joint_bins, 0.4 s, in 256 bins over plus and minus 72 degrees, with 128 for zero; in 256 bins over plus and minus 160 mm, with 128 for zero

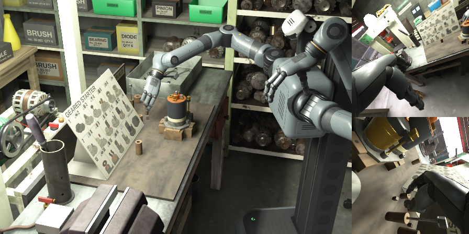R joints 81 77 -80 97 119 -40 -63, 664 -221 880, 41 -3 -91, 16 99 4, 7, tips 17 30 123, 25 63 125, 6 44 75, -13 40 66. L joints -56 90 125 113 119 -115 27, 250 422 1249, 0 1 -100, -100 0 0, 96, tips 17 13 122, 29 -106 123, 6 -107 125, -18 -107 121. Torso joints 515. Base. Camera 676 1584 1848, -7 -87 -49, -100 8 -1

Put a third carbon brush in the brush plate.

125 127 127 128 125 132 128 20 128 128 128 128 128 128 128 128 128 128 128 128 128 128 128 128 128 128 128 255 128 128 128 128 128 128 128 128 128 128 128 128 128 128 128 128
